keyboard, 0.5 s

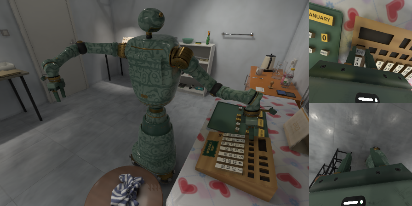R -631 445 890, 0 100 0, -1 0 100, 55. L 500 517 594, 21 97 -13, -51 0 -86, 26. Base. Camera 1369, 0 48 88, 100 1 0

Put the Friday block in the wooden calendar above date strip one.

L> d2 f9 s1 x10
